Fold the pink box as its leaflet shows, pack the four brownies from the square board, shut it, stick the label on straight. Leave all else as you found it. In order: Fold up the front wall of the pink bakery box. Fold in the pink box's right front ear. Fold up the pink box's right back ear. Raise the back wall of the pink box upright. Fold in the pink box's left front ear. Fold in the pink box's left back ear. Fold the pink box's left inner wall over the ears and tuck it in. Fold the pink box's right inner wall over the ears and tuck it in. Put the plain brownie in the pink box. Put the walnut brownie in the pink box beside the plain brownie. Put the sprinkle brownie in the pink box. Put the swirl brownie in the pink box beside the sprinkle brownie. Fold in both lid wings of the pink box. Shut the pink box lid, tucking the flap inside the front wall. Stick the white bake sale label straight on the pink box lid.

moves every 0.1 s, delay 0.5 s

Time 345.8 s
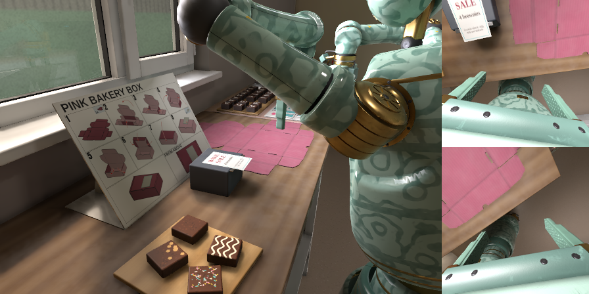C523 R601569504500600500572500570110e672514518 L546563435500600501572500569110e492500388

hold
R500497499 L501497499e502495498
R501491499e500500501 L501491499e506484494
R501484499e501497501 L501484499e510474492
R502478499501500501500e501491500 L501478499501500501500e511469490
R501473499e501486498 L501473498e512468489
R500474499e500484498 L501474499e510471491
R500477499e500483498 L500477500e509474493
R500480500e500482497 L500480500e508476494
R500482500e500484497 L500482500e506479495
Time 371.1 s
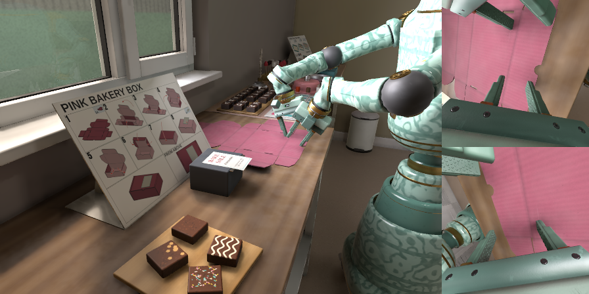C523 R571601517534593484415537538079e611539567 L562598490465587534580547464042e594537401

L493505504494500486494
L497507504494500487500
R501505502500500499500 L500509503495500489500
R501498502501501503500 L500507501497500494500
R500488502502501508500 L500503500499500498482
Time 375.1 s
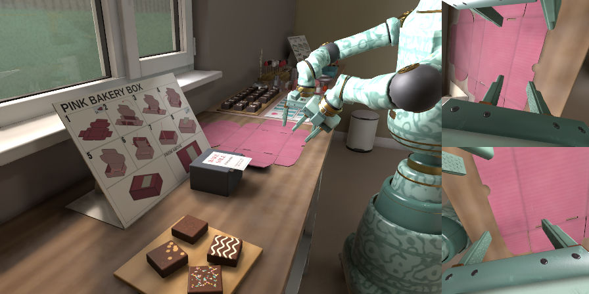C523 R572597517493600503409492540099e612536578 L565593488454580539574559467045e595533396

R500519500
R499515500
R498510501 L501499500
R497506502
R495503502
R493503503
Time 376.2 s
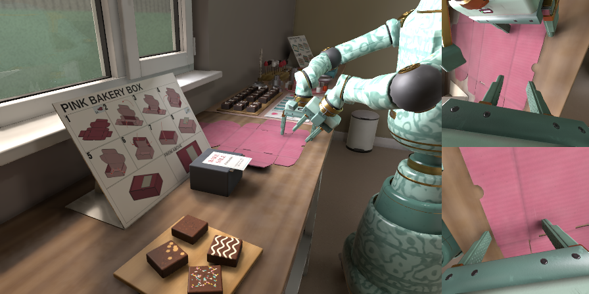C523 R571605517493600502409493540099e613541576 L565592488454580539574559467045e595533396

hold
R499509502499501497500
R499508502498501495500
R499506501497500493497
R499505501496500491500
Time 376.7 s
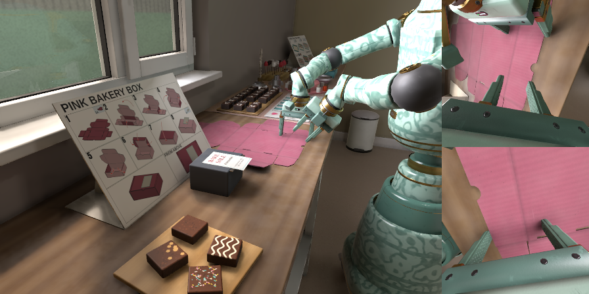C523 R569606518497600501408497540098e613541574 L566592488454580539574559467045e595533396

R500504501495501489497
R500504502495500489500
R500505502497500491497
R500506501498500495497
R501507501
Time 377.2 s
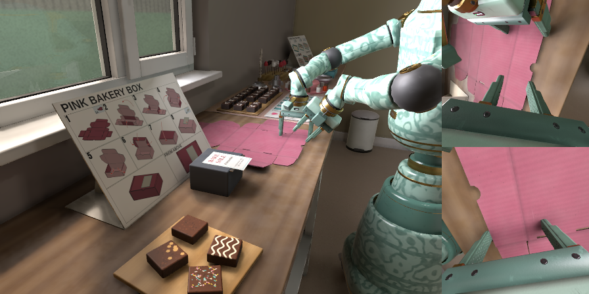C523 R569605518500600500408500540096e613541574 L566592488454580539574559467045e595533396

R501507501499500497497
hold
hold
hold
hold
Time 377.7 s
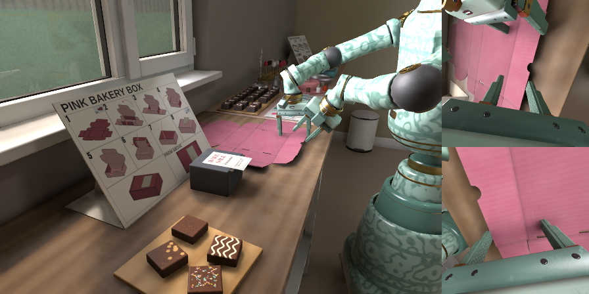C523 R569604518510599495409511540095e612540572 L566592488454580539574559467045e595533396

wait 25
L499510499
L499520499
L499522499
L498518500
L496511502
L494505503
L492502504
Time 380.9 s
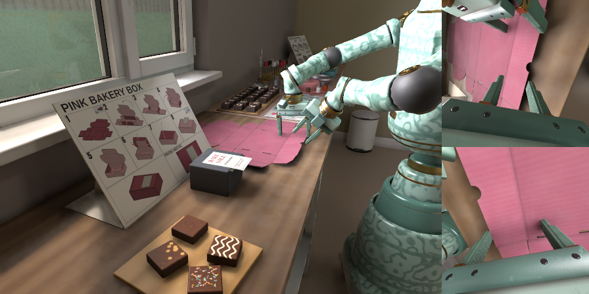C523 R569604518510599495409511540095e612540573 L565595488454580539574559467045e595534396

R501507501499500496500 L490502504
R501506501498500494500 L491502504
R500505501497500492500 L493501504
R500503501495500489500 L493500505
R499501502494500486497 L493498506500500500500
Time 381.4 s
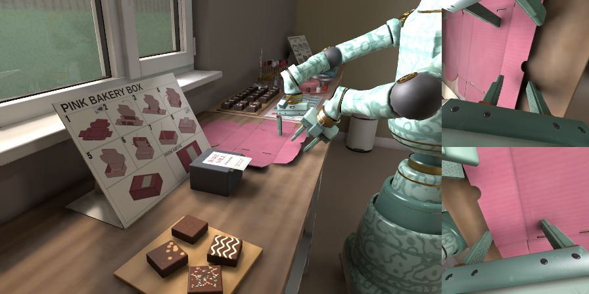C523 R569604518509599495409511540095e612540572 L564601488454580539574558467045e596537397

R498500503493500483497 L492494505498500495500
R499499502492500482497 L491489504496500490497
R501502501495500488500 L491489505495500489500
R504504500497500494500 L492490506495500489497
R505505499 L491491505495500488497e486481517
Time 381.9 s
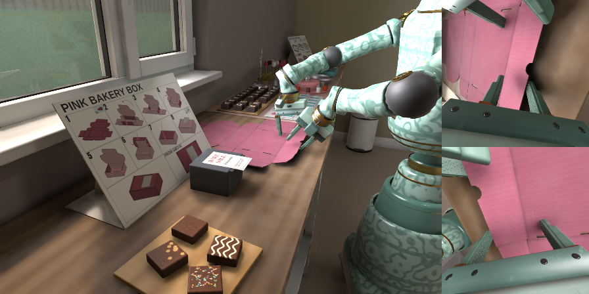C523 R568603518518598491410520540094e612539571 L561601490455580539574558467045e595537399

R506506499 L489492506495500486500
R507507498 L487493507495499486497
R507508497499498497503 L487495508495499486500
L488496509495499486497
L491500508495499486497
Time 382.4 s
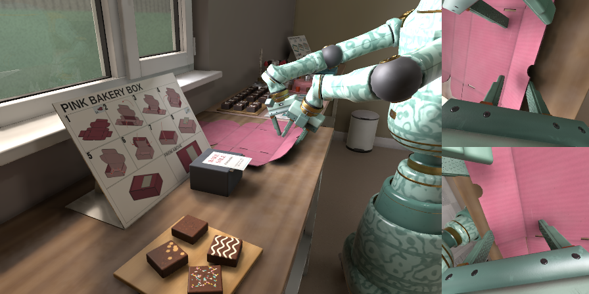C523 R566600519534593484416538538088e609537563 L558598491471590531583540462042e589530405

L495506505495499488500
R506505496498498497500 L497509504496500490497
R506497496499498501500 L499507502498500494500
R505488496500499506500 L499504501499499498497
R503474498502500513500 L502500500
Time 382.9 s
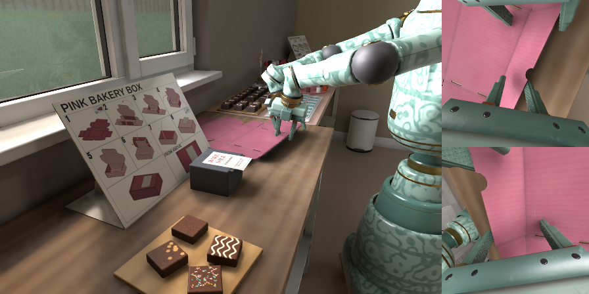C523 R566600520534593485416537540091e609537564 L552596494497598520591512459037e583524418

R502464499504500518500 L505499498500500500497
R502468500504500516500 L504499498500500500500
R501477500503501511500 L502500499500500500497
R500488500501501506500
L501500500500499499497
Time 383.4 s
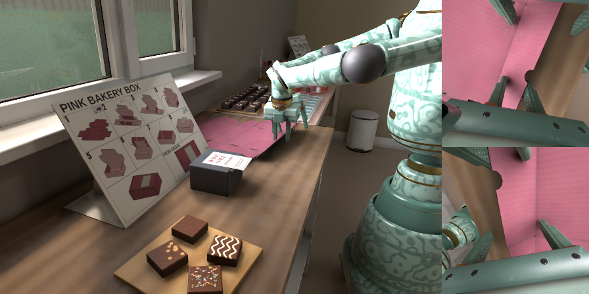C523 R567597519526596487413529539091e610537568 L551599495509598515591498459033e581525427

hold
L500500499500500500497
hold
L501500500500500499497
hold
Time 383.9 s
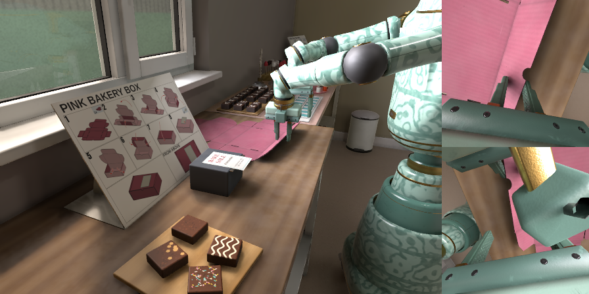C523 R568585518503600492409506541091e611530580 L553599495508598515591499459029e581525425

L501501500499499499497
hold
L501501500500500500497
hold
L501501499500499499497
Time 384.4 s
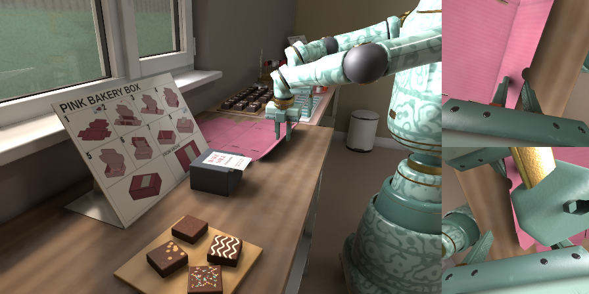C523 R568585518504600492409507541091e611530580 L553599495508598515591499459025e581525425

R499500500500500500496 L500501499500499499490
R493504503499500501500 L500501499499499499490
R484509506498501503494 L502505498499499498490
R473515511496503504500 L501505499499499497490
R466520513494503505494 L502506498499499497491
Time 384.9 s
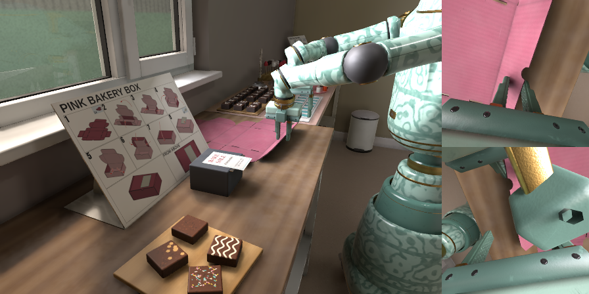C523 R568585518504600492409507541091e611530580 L553599495508599515591499459024e581525425

R463522515494503507500 L502506498499498497491
R463521515494504507496 L502507498499498497491
R468520513494503506500
R474519510495502506500
R483516506
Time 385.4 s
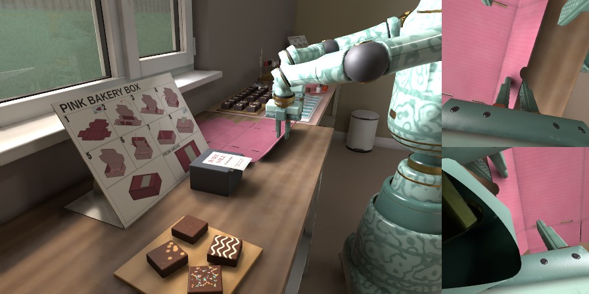C523 R559589522499599487410505543074e611533579 L552597495507599516591501458018e581524425

R491515502499501502500 L503507498499498497513
R496514500
R499513500 L500503499
R501508500 L497496500502501504500
L494495501505503510504
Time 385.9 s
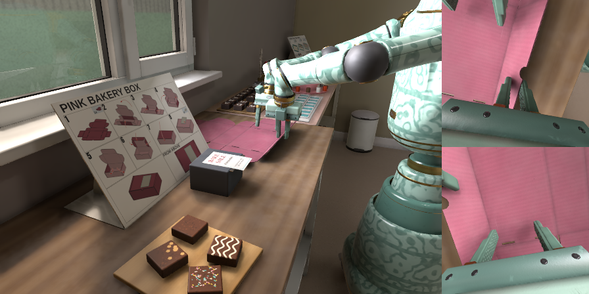C523 R543600529488597478412500547070e613539575 L552597495506598516591501458017e581524425

L491494501506504513500
L489494502506505513500
L486494507504504508500
L484495509501501502491
L486499509497500495500
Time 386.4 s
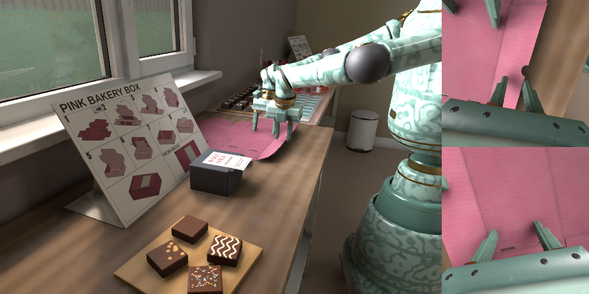C523 R541604529486596477412499548070e613541572 L552598495503598518590505457035e581525424

L489504507494500489484
L494508505493500487500
L499509503494500488482
L503506500496500493500
R501506500 L504502498
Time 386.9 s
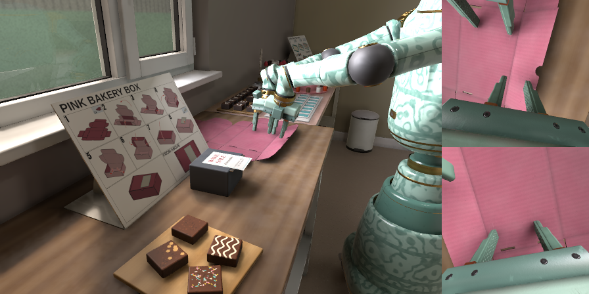C523 R541604529486596477412499548070e613541572 L546595497491596525586520453034e582525421

R502497502502500499500
R503484503503500498500
R503466505503500498500
R504457506504500498500
R504462506504500498500
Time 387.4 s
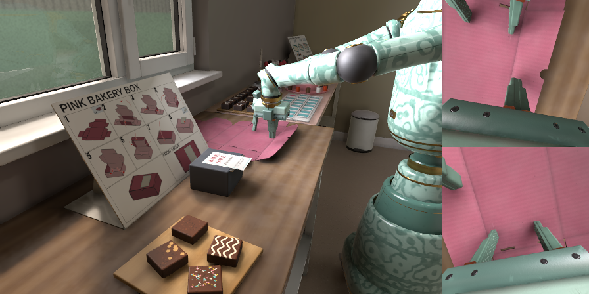C523 R541604529486596477412499548070e613541572 L544599499510598514588498452000e581527436

R503472504503500498500
R502484502
L501500500
hold
hold
